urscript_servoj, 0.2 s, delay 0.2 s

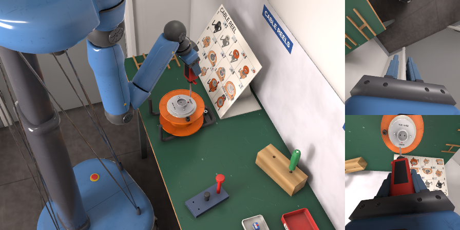R joints -6 -4 137 -4 -111 6, 431 -189 316, 36 -2 -93, 3 100 -1, 46. L joints 33 -5 118 0 -104 -1, 372 402 207, 13 8 -99, -53 85 0, 24. Torso joints 837. Base. Camera -368 -1112 1496, 39 51 -77, 80 -61 0
servoj([-0.1133, -0.0674, 2.3832, -0.0654, -1.9456, 0.1079]) # right
rq_move(130) # right
servoj([0.5684, -0.0884, 2.0657, -0.0005, -1.8230, -0.0089]) # left
rq_move(190) # left
set_torso([0.837])
set_base([0.000, 0.000, 0.0000])

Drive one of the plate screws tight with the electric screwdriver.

servoj([-0.2432, -0.1215, 2.3663, -0.0312, -1.8741, 0.0585]) # right
rq_move(156) # right
set_base([0.000, 0.000, -0.0002])
